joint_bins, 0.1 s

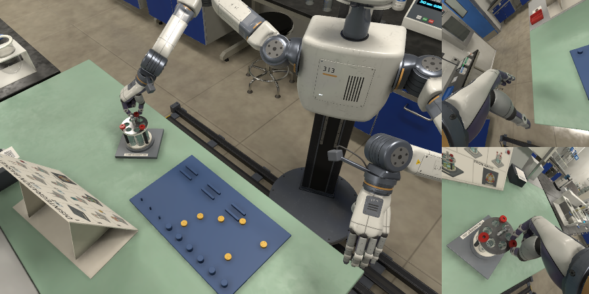R joints 43 124 -70 110 67 -44 73, 297 -686 126, -1 0 -100, 49 -87 0, 3, tips 9 34 124, 21 60 125, 7 44 69, -10 41 63, -22 41 56. L joints 80 30 -60 100 51 -98 56, 608 112 230, 0 0 -100, -100 0 0, 96, tips 15 12 123, 21 -106 124, 4 -106 125, -13 -107 122, -28 -104 102. Torso joints 630. Base. Camera 1084 14 1008, -61 -28 -74, -37 93 -6

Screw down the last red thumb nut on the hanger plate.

128 128 128 128 128 128 128 1 128 128 128 127 128 128 128 128 128 128 128 128 128 128 128 128 128 128 128 128 128 128 255 128 128 128 128 128 128 128 128 128 128 128 128 128 128 128 128 128 128 128
